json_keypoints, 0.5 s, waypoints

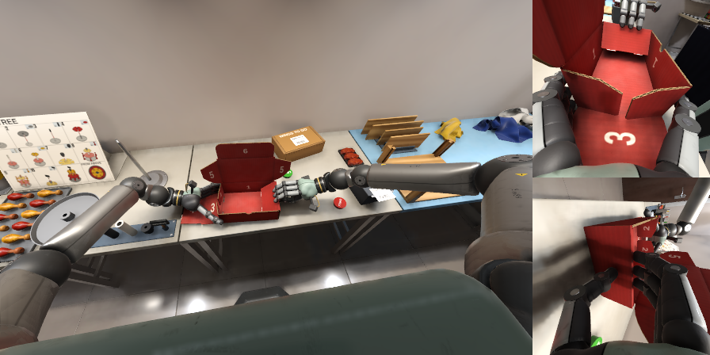R 486 -121 62, 7 90 -43, 2 43 90, 21, tips 0 -14 144, 23 24 148, 0 24 148, -23 24 148. L 514 109 39, -7 -94 -32, -100 5 7, 126, tips 0 87 138, 23 -79 144, 0 -79 144, -23 -78 144. Base. Head -9 52. Camera 128 -11 662, 61 -9 -79, -15 -99 0
{"right": {"points": [478.4, -228.8, 113.7, 485.9, -129.5, 43.7, 486.8, -112.0, 80.3], "thumb": [0.0, -14.2, 143.9], "index": [23.0, 24.3, 148.1], "middle": [0.0, 24.1, 148.4], "ring": [-23.0, 24.0, 148.1]}, "left": {"points": [522.2, 221.9, 77.9, 440.8, 112.4, 44.3, 586.4, 104.8, 34.4], "thumb": [0.0, 86.9, 138.5], "index": [23.0, -79.4, 143.9], "middle": [0.0, -78.9, 144.1], "ring": [-23.0, -78.4, 144.4]}, "base": [0.0, 0.0, 0.000], "head": [-0.150, 0.901]}

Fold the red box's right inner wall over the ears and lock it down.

{"right": {"points": [478.1, -207.4, 153.6, 484.0, -127.6, 61.5, 485.9, -99.6, 96.9], "thumb": [0.0, -22.4, 145.0], "index": [23.0, 19.5, 146.3], "middle": [0.0, 20.2, 146.6], "ring": [-23.0, 20.1, 146.2]}, "left": {"points": [523.0, 221.5, 78.1, 441.6, 112.1, 44.4, 587.2, 104.5, 34.4], "thumb": [0.0, 77.7, 142.5], "index": [23.0, -75.3, 144.8], "middle": [0.0, -73.3, 145.9], "ring": [-23.0, -74.1, 145.8]}, "base": [0.5, 0.2, 0.001], "head": [-0.148, 0.902]}
